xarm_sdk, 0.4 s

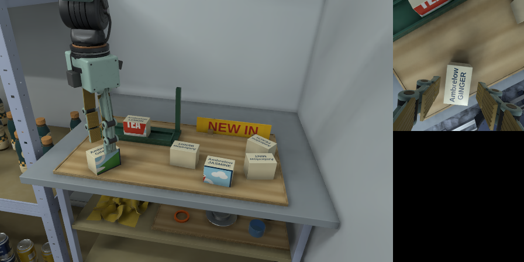R 761 53 102, -1 -1 -100, -59 -81 1, 70. Camera 116 -294 520, 87 11 -48, 15 -99 5
arm.set_servo_cartesian([760.5, 52.8, 102.5, 179.6, 0.1, -36.0])
arm.set_gripper_position(339)

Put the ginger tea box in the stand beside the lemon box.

arm.set_servo_cartesian([761.2, 54.2, 70.9, 180.3, -0.2, -34.5])
